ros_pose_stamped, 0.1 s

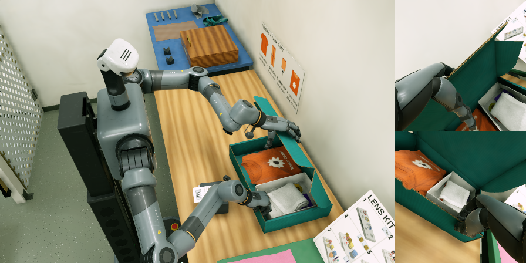R 490 -263 75, 8 0 -100, 100 -2 8, 0, tips 17 39 124, 24 53 124, 6 55 124, -13 56 121. L 618 -146 305, 30 -7 -95, -93 21 -31, 96, tips 17 15 120, 29 -105 124, 6 -105 124, -18 -105 121. Base. Camera 150 -935 1214, 12 71 -69, 97 -23 -6
right_pose: {position: {x: 0.4895, y: -0.2631, z: 0.0750}, orientation: {x: 0.712, y: 0.701, z: 0.027, w: 0.027}}
right_gripper: {position: 0.0000}
right_thumb: {thumb_x: 0.0174, thumb_y: 0.0395, thumb_z: 0.1236}
right_index: {index_x: 0.0241, index_y: 0.0535, index_z: 0.1245}
right_middle: {middle_x: 0.0056, middle_y: 0.0548, middle_z: 0.1243}
right_ring: {ring_x: -0.0134, ring_y: 0.0557, ring_z: 0.1207}
left_pose: {position: {x: 0.6182, y: -0.1462, z: 0.3053}, orientation: {x: -0.617, y: 0.772, z: -0.124, w: 0.094}}
left_gripper: {position: 0.0960}
left_thumb: {thumb_x: 0.0165, thumb_y: 0.0151, thumb_z: 0.1198}
left_index: {index_x: 0.0290, index_y: -0.1050, index_z: 0.1238}
left_middle: {middle_x: 0.0056, middle_y: -0.1053, middle_z: 0.1244}
left_ring: {ring_x: -0.0178, ring_y: -0.1051, ring_z: 0.1213}
base: {forward: 0.0000, left: 0.0000, turn_left: 0.000}

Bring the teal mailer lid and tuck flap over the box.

right_pose: {position: {x: 0.4897, y: -0.2630, z: 0.0759}, orientation: {x: 0.713, y: 0.701, z: 0.027, w: 0.027}}
right_thumb: {thumb_x: 0.0209, thumb_y: 0.0553, thumb_z: 0.1180}
right_index: {index_x: 0.0230, index_y: 0.0434, index_z: 0.1204}
right_middle: {middle_x: 0.0056, middle_y: 0.0506, middle_z: 0.1223}
right_ring: {ring_x: -0.0133, ring_y: 0.0531, ring_z: 0.1197}
left_pose: {position: {x: 0.6135, y: -0.1466, z: 0.3006}, orientation: {x: -0.619, y: 0.770, z: -0.121, w: 0.095}}
left_thumb: {thumb_x: 0.0167, thumb_y: 0.0154, thumb_z: 0.1197}
left_index: {index_x: 0.0290, index_y: -0.1015, index_z: 0.1248}
left_middle: {middle_x: 0.0056, middle_y: -0.1047, middle_z: 0.1251}
left_ring: {ring_x: -0.0177, ring_y: -0.1045, ring_z: 0.1205}
